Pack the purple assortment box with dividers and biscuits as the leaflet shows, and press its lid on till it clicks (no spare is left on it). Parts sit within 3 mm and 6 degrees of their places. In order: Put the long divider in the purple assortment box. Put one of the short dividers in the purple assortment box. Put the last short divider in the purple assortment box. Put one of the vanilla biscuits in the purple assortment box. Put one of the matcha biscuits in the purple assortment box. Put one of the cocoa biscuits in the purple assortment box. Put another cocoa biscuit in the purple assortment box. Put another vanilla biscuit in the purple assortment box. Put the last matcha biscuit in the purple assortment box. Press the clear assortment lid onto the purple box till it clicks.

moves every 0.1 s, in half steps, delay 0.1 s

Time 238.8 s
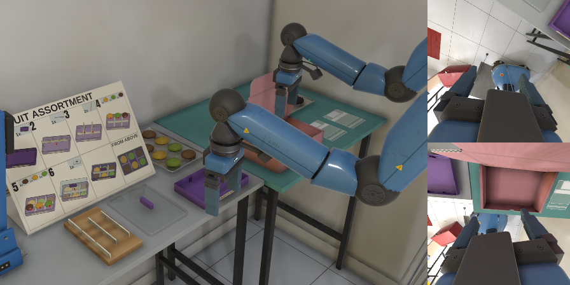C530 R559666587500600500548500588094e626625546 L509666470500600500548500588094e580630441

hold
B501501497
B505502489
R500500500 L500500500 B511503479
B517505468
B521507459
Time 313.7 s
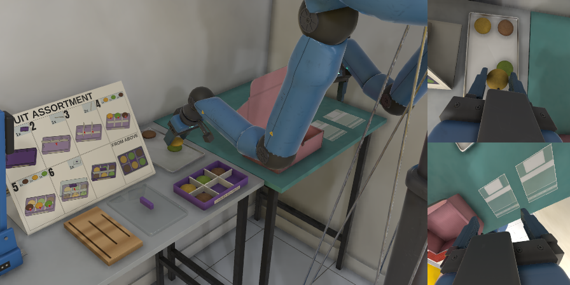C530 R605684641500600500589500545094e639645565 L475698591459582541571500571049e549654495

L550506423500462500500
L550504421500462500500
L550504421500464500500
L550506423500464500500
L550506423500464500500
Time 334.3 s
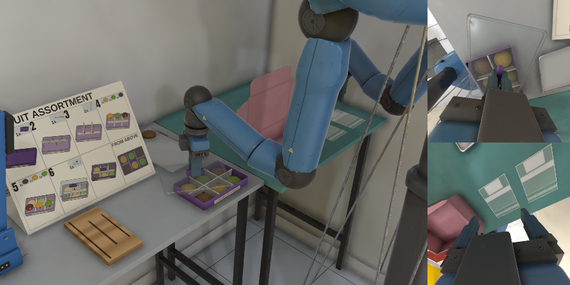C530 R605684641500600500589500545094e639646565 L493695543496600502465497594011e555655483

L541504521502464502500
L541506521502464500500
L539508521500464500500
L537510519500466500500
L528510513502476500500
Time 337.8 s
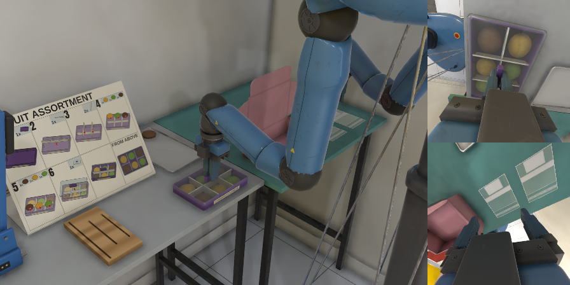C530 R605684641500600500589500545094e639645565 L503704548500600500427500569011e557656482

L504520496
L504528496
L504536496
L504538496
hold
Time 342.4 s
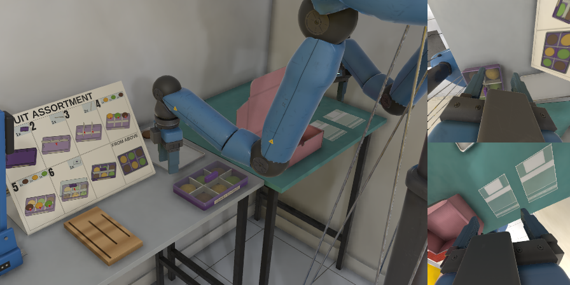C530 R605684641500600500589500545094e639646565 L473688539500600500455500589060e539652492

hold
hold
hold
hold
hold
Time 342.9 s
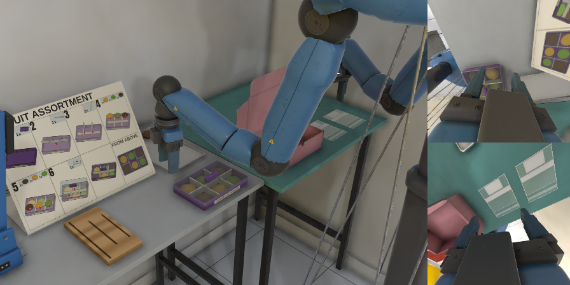C530 R605684641500600500589500545094e639646565 L473688539500600500455500589060e539652492

done
